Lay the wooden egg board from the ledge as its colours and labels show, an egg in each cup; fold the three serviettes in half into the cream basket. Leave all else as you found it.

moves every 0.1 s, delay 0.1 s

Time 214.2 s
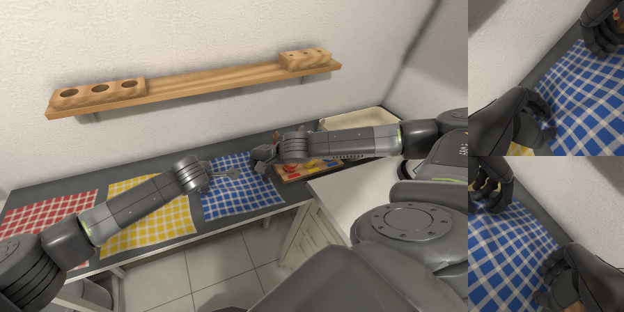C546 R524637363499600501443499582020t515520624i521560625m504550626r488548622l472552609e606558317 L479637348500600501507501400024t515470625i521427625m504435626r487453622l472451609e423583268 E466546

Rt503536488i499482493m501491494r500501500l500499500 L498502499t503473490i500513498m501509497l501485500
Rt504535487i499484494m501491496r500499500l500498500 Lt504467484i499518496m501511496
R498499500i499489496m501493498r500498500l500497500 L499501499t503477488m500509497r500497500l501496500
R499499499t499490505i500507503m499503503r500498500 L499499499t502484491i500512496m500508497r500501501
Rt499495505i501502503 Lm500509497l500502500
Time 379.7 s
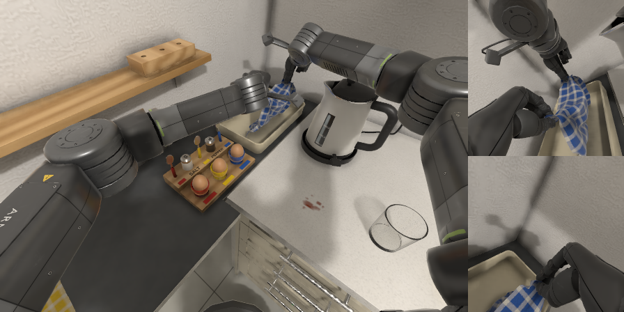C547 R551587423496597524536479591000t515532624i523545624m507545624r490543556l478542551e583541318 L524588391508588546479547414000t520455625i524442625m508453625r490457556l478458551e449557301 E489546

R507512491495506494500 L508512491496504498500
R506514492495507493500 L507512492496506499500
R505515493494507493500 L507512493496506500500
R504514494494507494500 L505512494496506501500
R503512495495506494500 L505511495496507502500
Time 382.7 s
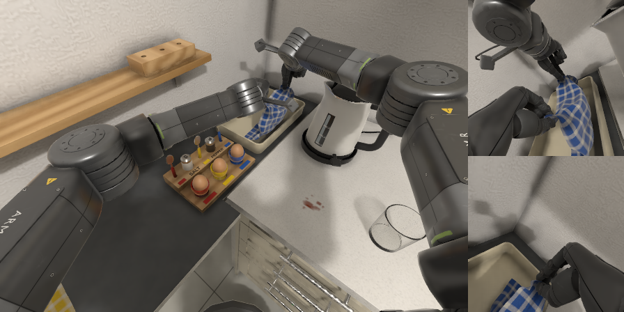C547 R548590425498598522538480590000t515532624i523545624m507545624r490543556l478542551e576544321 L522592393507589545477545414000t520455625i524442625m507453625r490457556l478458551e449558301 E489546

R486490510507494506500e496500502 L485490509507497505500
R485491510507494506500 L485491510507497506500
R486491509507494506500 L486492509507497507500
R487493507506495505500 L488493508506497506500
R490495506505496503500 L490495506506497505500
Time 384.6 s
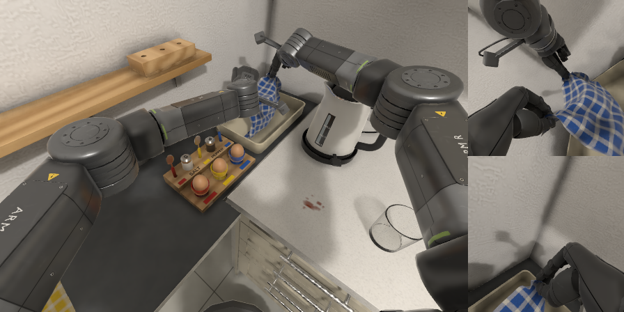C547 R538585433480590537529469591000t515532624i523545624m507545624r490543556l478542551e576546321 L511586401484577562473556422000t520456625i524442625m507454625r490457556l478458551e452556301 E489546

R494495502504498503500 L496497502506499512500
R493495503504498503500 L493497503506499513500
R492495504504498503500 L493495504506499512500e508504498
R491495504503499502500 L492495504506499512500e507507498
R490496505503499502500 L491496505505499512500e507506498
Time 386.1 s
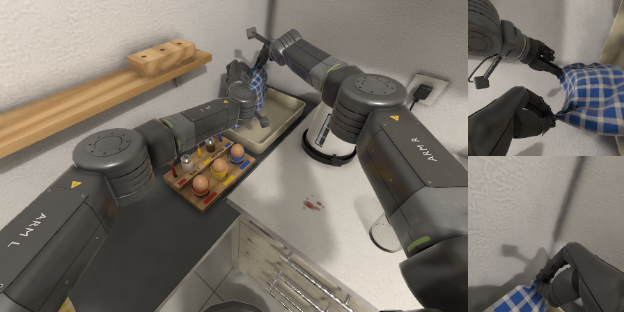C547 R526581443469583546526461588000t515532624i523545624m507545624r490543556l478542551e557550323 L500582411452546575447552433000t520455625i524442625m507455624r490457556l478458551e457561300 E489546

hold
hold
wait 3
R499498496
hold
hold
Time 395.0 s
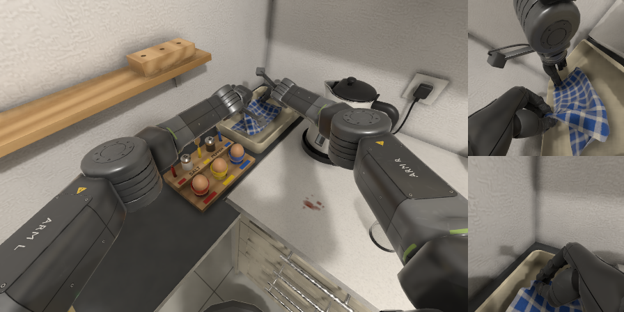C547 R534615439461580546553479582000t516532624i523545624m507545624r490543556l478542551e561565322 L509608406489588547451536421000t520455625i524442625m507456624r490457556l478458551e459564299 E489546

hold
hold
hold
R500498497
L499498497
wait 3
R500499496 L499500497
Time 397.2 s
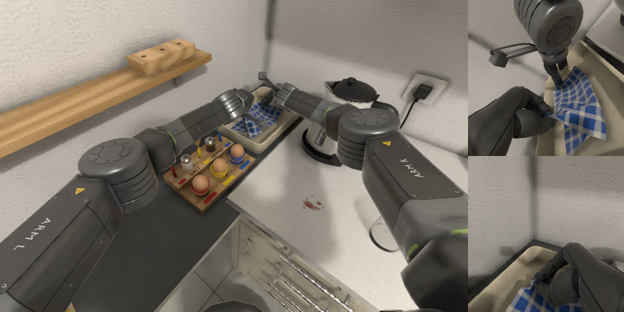C547 R536617437461580546553479582000t516532624i523545624m506545624r490543556l478542551e565565321 L510610405489588547451536421000t520454625i523441625m506456623r490457556l478458551e457565299 E489546

Rt500492501i501521502m500521501r500497508l500498504 Lt496524500i501488500m501475502r500501505l501503507
Rt499490502i500518500m500518501l500499503 Lt496526499i501489500m500476501r500500503
Ri499510499m500508500r500501503l500500502 Lt499512499i500495500m500489500r500500502l500500504
Rt500498500m500503500r500500502l501500502 Lt500503500m500498500r500500502l500500502
Rl501500502 Lr500500502
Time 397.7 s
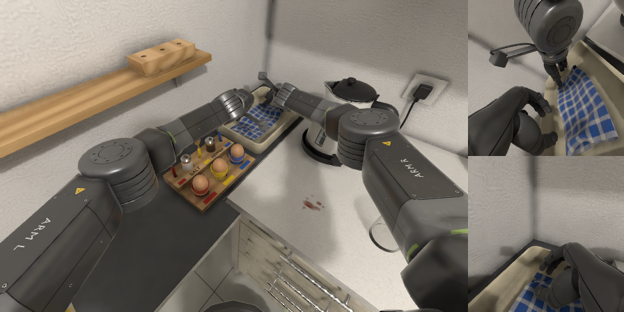C547 R536617437461580546553479582030t515525625i524569626m506569625r490540565l478539557e565565321 L510610405489588547451536421036t515479624i524428625m506427625r490459564l478461559e457565299 E489546

Rr500500501l501500502 Lr500500502
hold
hold
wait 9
R499496498499500499500t500494500i500506500m500506500 L499497498t500504500i500496500m500496500
R499494497498500497500 L500496497500499499500
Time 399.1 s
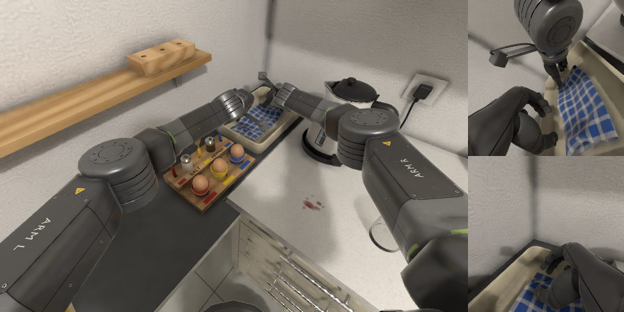C547 R536617437461580546553479582033t515523624i524571625m506571625r490540566l479539560e565565322 L510610405489588547451536421036t515479625i524428625m506428625r490459566l478461560e457565299 E489546

R499491497496500494500t500495500 L500493496499499498500
R500489495495500492500 L501491495499499498500t500501500
R500485494494500490500 L502488494499499497500
R501481493493499489500 L503486492498498496500
R502479492493499489500 L503484491498498496500
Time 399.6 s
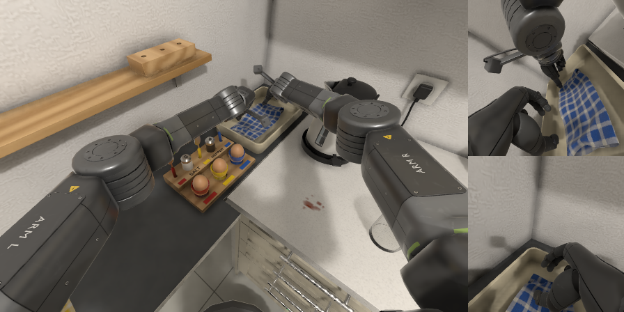C547 R537612436473589538550479584042t515519624i524575625m506575625r490540566l479539560e563560322 L511606403492589545455537419042t515482625i524425625m506425625r490459566l478461560e455563300 E489546

R503478491493499490500 L504483490498498496500
R504478489494499490500 L505482489498498495500
R505476488495499491500 L506481488498497495500
R507474487496499491500 L506480486497497495500
R508473486496499492500e511479499 L508479484497497494500
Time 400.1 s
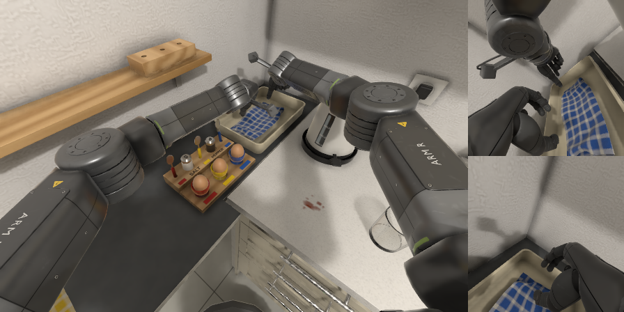C547 R540601431488595529545479587042t515519624i524575625m506575625r490540566l479539560e567551323 L514597398497591541461537415042t515482625i524425625m506425625r490459566l478461560e450560301 E489546

R510471484496498492500 L509477481498498494500e490489501
R511470482496498493500 L509476480498498494500e491484502
R511471481497498494500 L508476480498498494500e492481502
R510474483497498495500 L508479482498498495500e496485501
R509477485498499496500 L507482484498498496500
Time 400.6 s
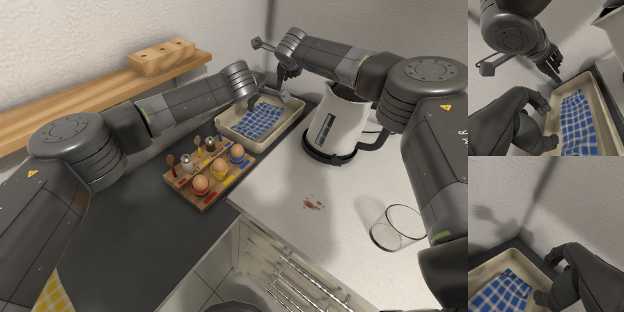C547 R546588423498597523540480590042t515518624i524575625m506575625r490540566l479539560e577540320 L519586389505592538469537413042t515482625i524425625m506425625r490459566l478461560e445553301 E489546

R507481487498499497500 L506485486498498496500
R505485490499499497500 L504488489
R504488493 L503490492500499498500
R502492495 L501494495
R500497497 L499497497500500499500
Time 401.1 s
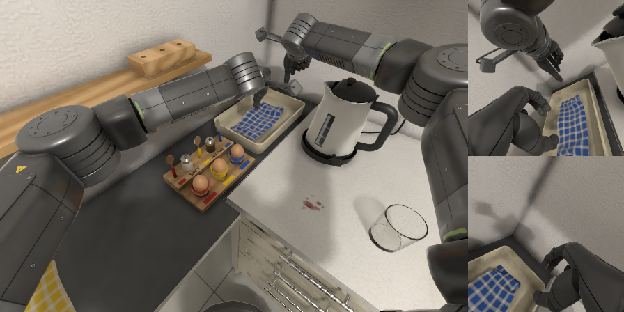C547 R549581419502598521538479590042t515518624i524575625m506575625r490540566l479539560e581537318 L522581385508593536472537411042t515482625i524425625m506425625r490459566l478461560e444551301 E489546

hold
L499499499
hold
hold
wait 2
R499499500 L499499499
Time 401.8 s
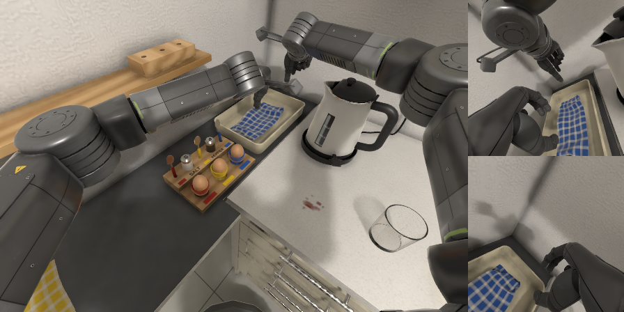C547 R549581419502598521538480590042t515518624i524575625m506575625r490540566l479539560e581537318 L522581385509593536472537411042t515482625i524425625m506425625r490459566l478461560e444551301 E489546

hold
hold
R498498498
hold
hold
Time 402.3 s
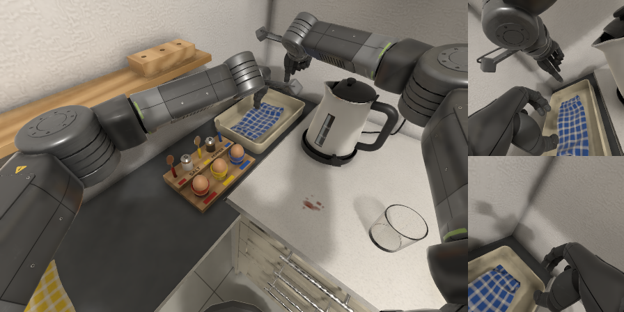C547 R549581419502598521538480590042t515518624i524575625m506575625r490540566l479539560e581537318 L522581385509593536472537411042t515482625i524425625m506425625r490459566l478461560e444551301 E489546

B498501500
B493504501
B486508503
B478512505
B470516506
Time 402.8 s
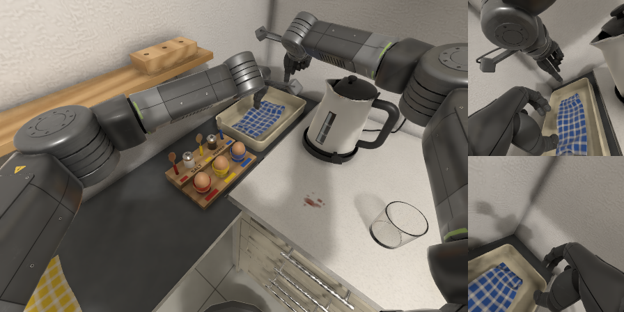C547 R548582418502598521538480590042t515519624i524576625m506575625r490540566l479539560e581536317 L522582384509593536472537411042t515482625i524425625m506425625r490459566l478461560e443551300 E489546

B463520507
B457524508
B452526509
B447529511
B443531512
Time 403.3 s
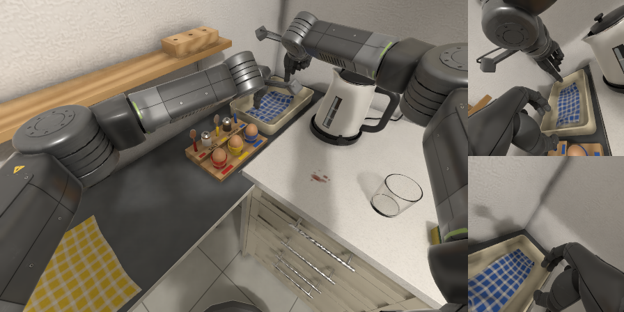C547 R549581419502598521538480590042t515519624i524575625m506575625r490540566l479539560e581536318 L522581384509593536472537411042t515482625i524425625m506425625r490459566l478461560e444551301 E489546

B441532512
B438533512
B437534512
B437534512
B437534513
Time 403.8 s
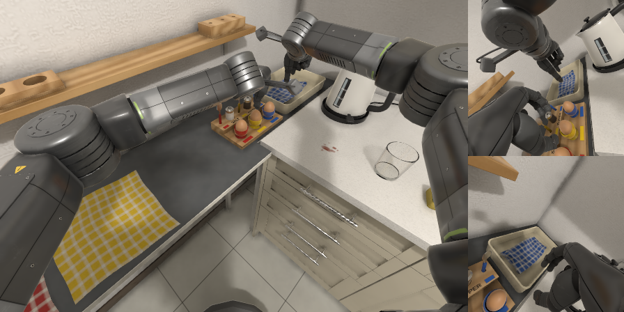C547 R549581419502598521538480590042t515519624i524575625m506575625r490540566l479539560e581537318 L522581384509593536472537411042t515482625i524425625m506425625r490459566l478461560e444551301 E489546

L499499499 B440533512
B442532511
B446529511
B451526510
B456524509
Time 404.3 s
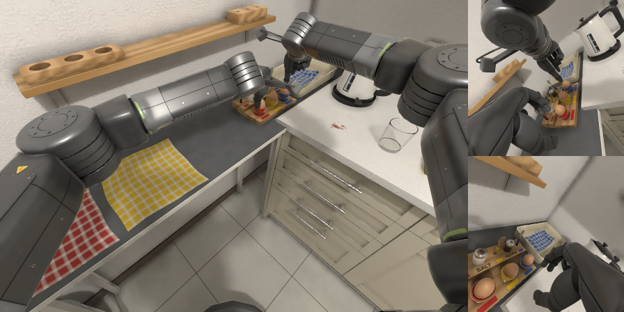C547 R549581420502598521538480590042t515518624i524575625m506575625r490540566l479539560e581537319 L522581385509593536472537411042t515482625i524425625m506425625r490459566l478461560e445551302 E489546

B463520507
B469517506
B476513505
B484509503
B492505502
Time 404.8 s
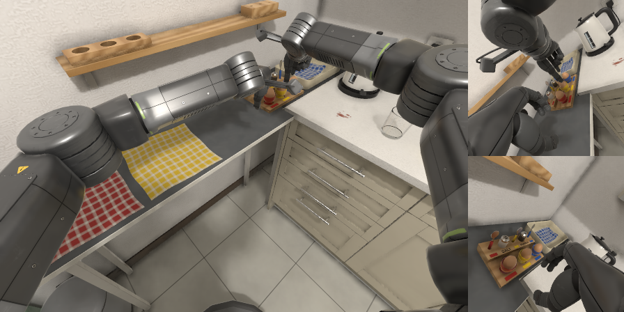C547 R549581420502598521538479590042t515518624i524575625m506575625r490540566l479539560e581537320 L522581385509593536472537412042t515482625i524425625m506425625r490459566l478461560e445552303 E489546

hold
hold
hold
hold
hold
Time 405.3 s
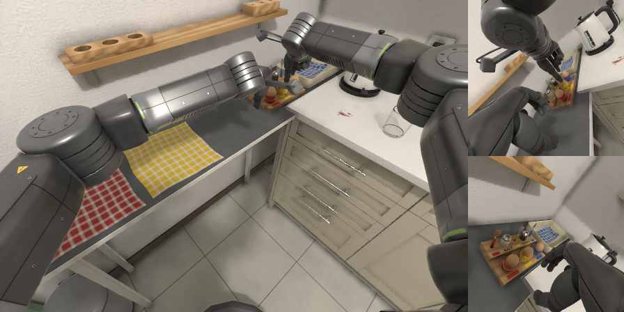C547 R549582419502598521538480590042t515519624i524575625m506575625r490540566l479539560e581537318 L522582385509593536472537411042t515482625i524425625m506425625r490459566l478461560e444551301 E489546

hold
hold
hold
hold
hold
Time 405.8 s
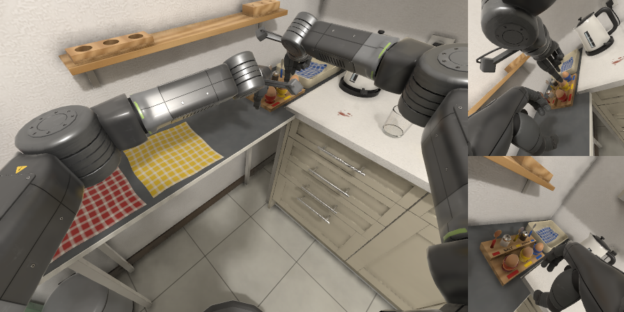C547 R549581419502598521538480590042t515519624i524575625m506575625r490540566l479539560e581537318 L522581385509593536472537411042t515482625i524425625m506425625r490459566l478461560e444551301 E489546

hold
R495499494 L494499495e493496499
R490500491499501499500 L488500491499501500500e487496500
R484502486 L480502487498502500500e476498498
R478503483498502499500 L475504483497502500500
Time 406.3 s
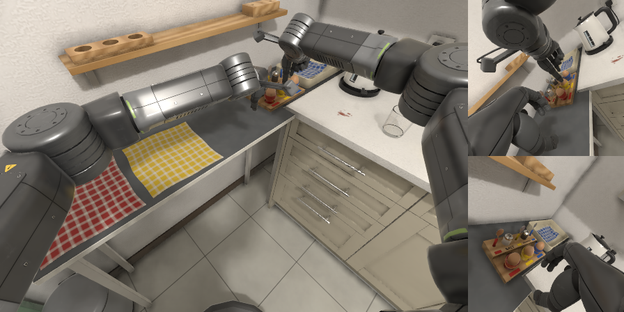C547 R545582416503598520538480590042t515518624i524576625m506575625r490540566l479539560e580536318 L518582382509593535471536411042t515482625i524425625m506425625r490459566l478461560e438550301 E489546

R474505478497503499500 L468506479496503500500
R469507475497503499500 L464508475495504500500
R468508473497504499500 L461508474495504501500
R467509473497504499500 L461508474495504501500e459501487
R468510473496504499500e482498504 L461509474495505501500e460500485
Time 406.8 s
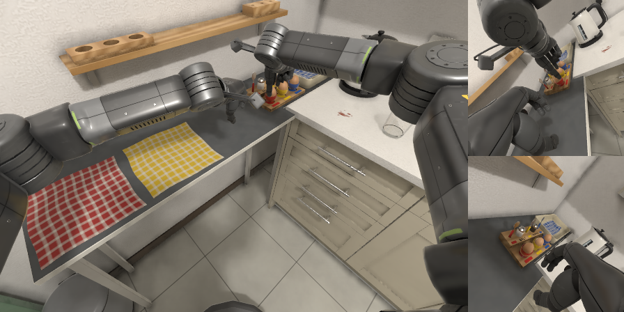C547 R531586405505599516544484589042t515518624i524576625m506575625r490540566l479539560e576536320 L501586371510596528465529411042t515482625i524425625m506425625r490459566l478461560e418552296 E489546

R468510473496504500500 L461510474495505501500e460501482
R468509473497505501500 L462510474495506502500e462502480
R468510473497505501500 L462511474495506502500e465502479
R468512472497505501500 L462512474495506502500e466502477
R469512472497505501500 L462512474495506502500e467501475
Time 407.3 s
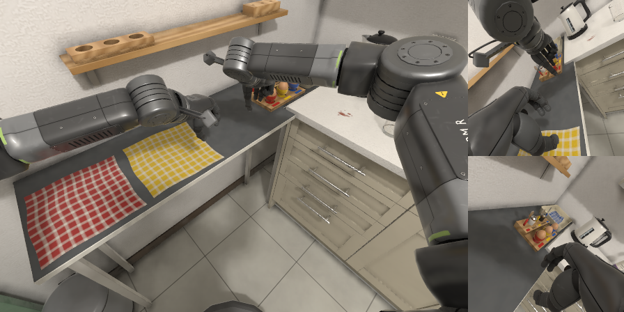C547 R515592391505599510551489585042t515518624i524576625m506575625r490540566l479539560e566536322 L482592358510598519456521413042t515482625i524425625m506425625r490459566l478461560e398553286 E489546

R468512472497505502500 L461512473495507503500
R467512471496505502500 L460512472494508503500
R467512470496506502500 L461512472494508503500
R468513471496507502500 L462513473495508503500
R471516474497507503500 L465515475495508504500
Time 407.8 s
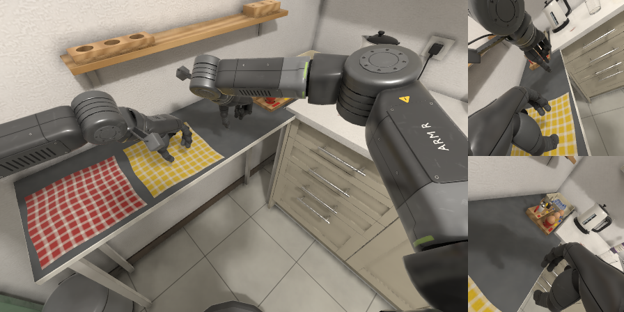C547 R499599377503600503560496580042t515519624i524576625m506575625r490540566l479539560e555540323 L462599344507599509444511418042t515482625i524425625m506425625r490459566l478461560e383554271 E489546

R474518477497507502500e475509499 L468517477495509504500
R480519482498506502500 L475519482495508504500
R486519486499505501500 L481519487496506503500
R491520491499504501500 L487520491497505503500e496503493
R495519494499504501500 L491520493498504502500
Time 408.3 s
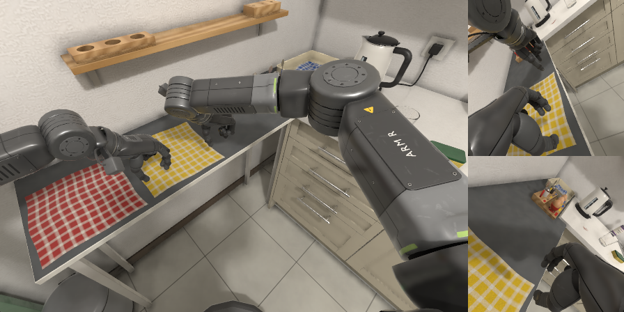C547 R489609369500600500567500574042t515519624i524576625m506575625r490540566l479539560e545545323 L449609336502600501434502425042t515482625i524425625m506425625r490459566l478461560e377556262 E489546

R497517495500503501500 L495517495498503502500
R498513497500502500500 L497513496
R499507498500501500500 L499506498499501501500
hold
hold
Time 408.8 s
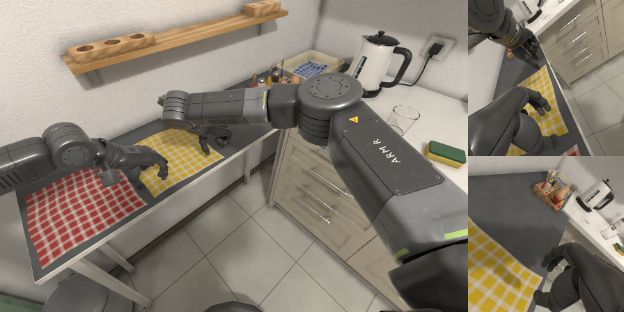C547 R487615367500600499570501572042t515519624i524576625m506575625r490540566l479539560e543549323 L447615334500600499432499427042t515482625i524425625m506425625r490459566l478461560e377558261 E489546

hold
hold
hold
R502499500 L502499500
R503499500 L503499500
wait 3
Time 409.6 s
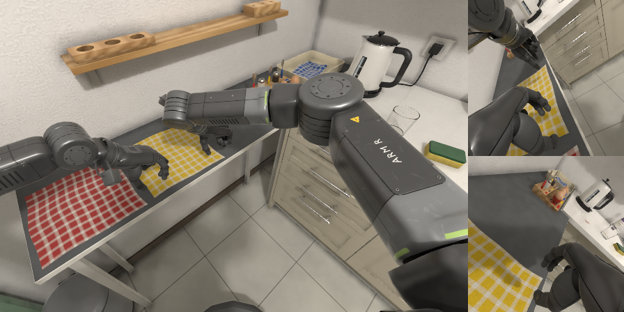C547 R488615368500600499570501572042t515519624i524576625m506575625r490540566l479539560e543549323 L447615334500600499432499427042t515482625i524425625m506425625r490459566l478461560e377558261 E489546

R501502499 L501501499
R501505499 L501505499
R501509499 L501510500501500500500
R501512499499500501500 L502512500
R501512499 L502511500
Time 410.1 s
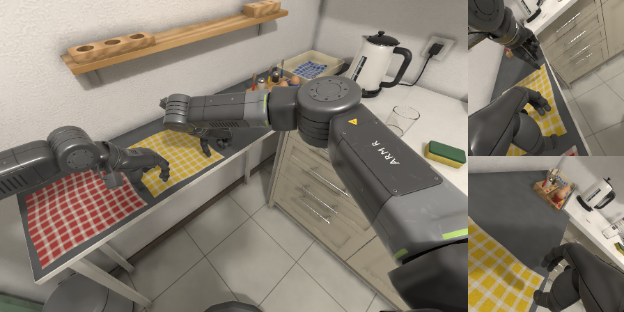C547 R488619367499600499570501572042t515519624i524576625m506575625r490540566l479539560e543552323 L447619335500600500432500427042t515482625i524425625m506425625r490459566l478461560e377560262 E489546

R501509499 L502509499501501499500
R501506499 L501507499
R501504499 L501504499
R501502499 L501502499
hold
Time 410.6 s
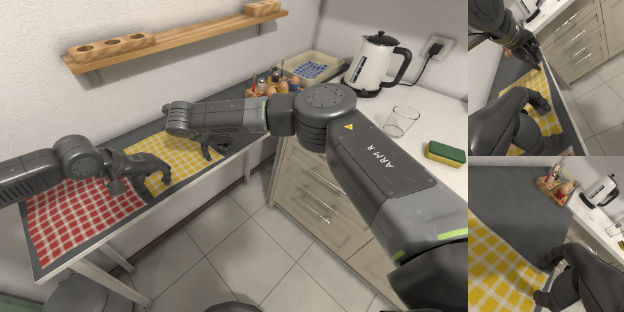C547 R488623367499600499570502571042t515519624i524576625m506575625r490540566l479539560e543554323 L448622335501600501431501428042t515482625i524425625m506425625r490459566l478461560e378561261 E489546

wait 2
L501499500
R501500499 L501500500
R501501499 L501502499
R501502500 L501502499
R501502500 L501502499
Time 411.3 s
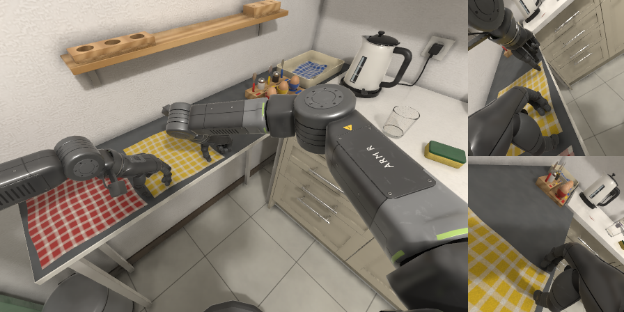C547 R488623367499600499570502572042t515519624i524576625m506575625r490540566l479539560e542554323 L448624335501600501431501428042t515482625i524425625m506425625r490459566l478461560e378562261 E489546

R501502499 L501502500
R501502499 L502502499
R502502499 L501502499
R502503499 L501503499
hold
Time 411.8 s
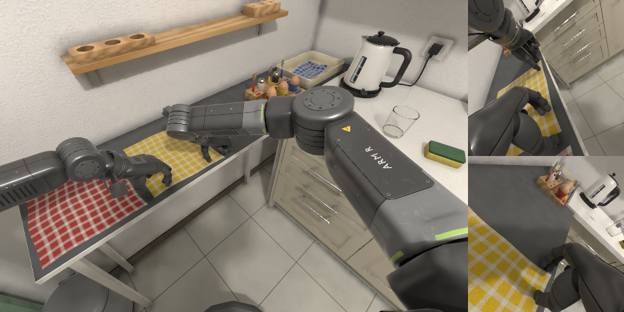C547 R488624368499600499570501572042t515518624i524575625m506575625r490540566l479539560e542555323 L448624335501600501431501428042t515482624i524425625m506425625r490459566l478461560e378562262 E489546

R501502499 L501502499
hold
hold
Rm500500501 Lt500499500
hold
Ri500500501m500501501
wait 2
R502503499500500500500 L501502499499500501500
L501502500498500502500
R501502499500500500500m500501500 Lt500499500
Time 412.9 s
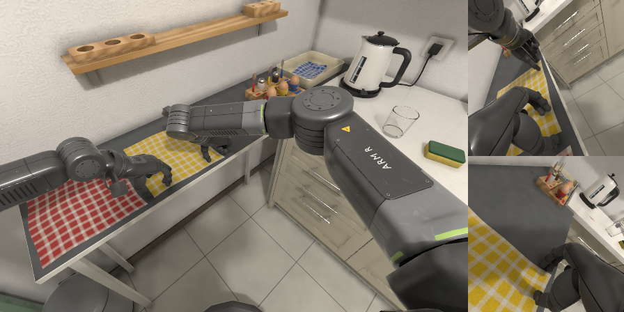C547 R488624368499600500570500571042t515518624i523575626m506575626r490540566l479539560e542555323 L448624335500600500431500428042t515482624i524425625m506425625r490459566l478461560e378562263 E489546

L501502499
Ri501500500
L500503498m500499501
Ri501500499
hold
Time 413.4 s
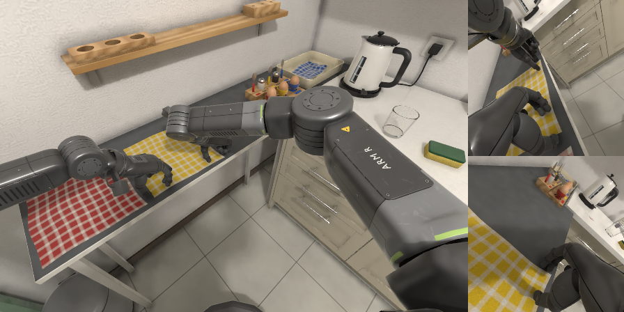C547 R488624368499600500570500571042t515518624i524575625m506576625r490540566l479539560e542555323 L448624335500600500431500428041t515481624i524425625m506425625r490459566l478461560e378562263 E489546

R501502499 Lt500501500
Ri499500500
Li501499501m500498501
Rt500505500i499496500m500495500 L501503499t500495500i500504500m500504500
R500502498 L502503500i500505500m500505500
R500502497i500496500 L502503500t500495500i500505500m500505500
R499502496t500505500i500496500m500495500 L502503500t500496500i500505500m500505500
R499502496t500505500m500495500 L502503500t500496500i500505500m500505500
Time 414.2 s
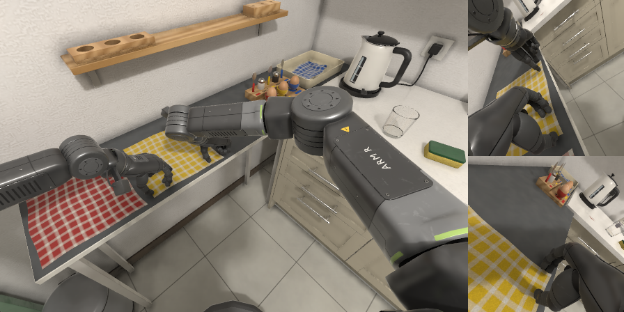C547 R487624367499600500570501571034t515521624i523570625m506571625r490540566l479539560e541555323 L448624336500600500431500428031t515476624i524430625m506430625r490459566l478461560e379562263 E489546

R499502496t500505500i500496500m500495500 L502503500t500496500i500505500m500505500
R499502497t500505500i500497500m500495500 L502503500t500495500i500505500m500505500
R499502497t500505500i500496500m500495500 L502503500t500495500i500505500m500505500
R499502496t500505500i500496500m500495500 L502503500t500495500i500505500m500505500
R499502496t500505500i500496500m500495500 L502503500t500495500i500506500m500505500
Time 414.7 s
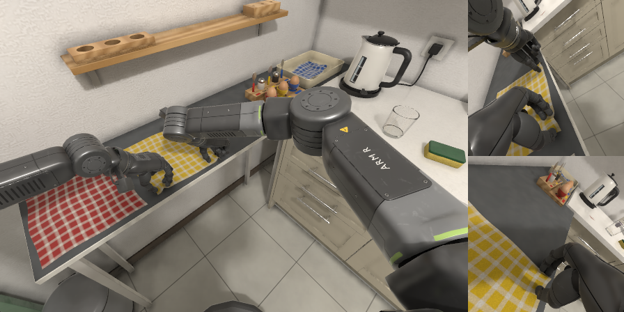C547 R486624366499600500570501571021t515528625i523564625m506563625r490540566l479539560e541555323 L450624337500600500431500428018t515470625i524436626m507436626r490459566l478461560e380563265 E489546

R499502496t500505500i500496500m500495500 L502503500t500495500i500506500m500506500
R499502497t500505500i500496500m500495500 L502503500t500495500i500506500m500506500
R499502496t500505500i500496500m500494500 L502503500t500495500i500507500m500506500
R499502496t500506500i500496501m500494500 L502503499t500495499i500507499m500506499
R499502496t500506499i500496500m500494499 L502503499t500495500i500508499m500507499
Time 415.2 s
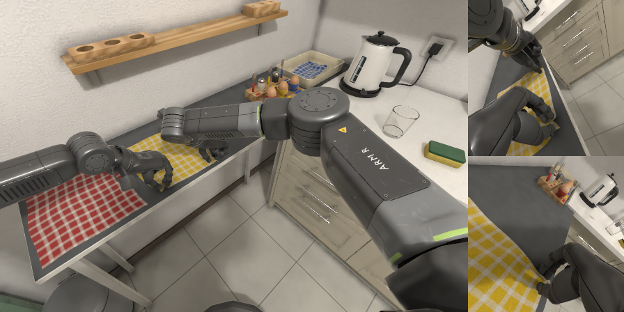C547 R485624365499600500570501571007t515534625i523558626m506555626r490540566l479539560e540555322 L451624338500600500431500428004t515463625i524444626m507443626r490459566l478461560e380563266 E489546

Rt500506500i500494500m500494500 L502503499t500495500i500503499m500507499
R500503497t500506499i500494499m500494499 L502503499t500494499m499506499
Rt500507500i500494500m500493499 Lt500496499i499502499m499502499
Rt500508499i500494499m500498499 Lt501490497i498507499m499504498r500500499l501500499
Rt500505499m499497498 Lt502483494i498510497m499507496r500500497l501500497
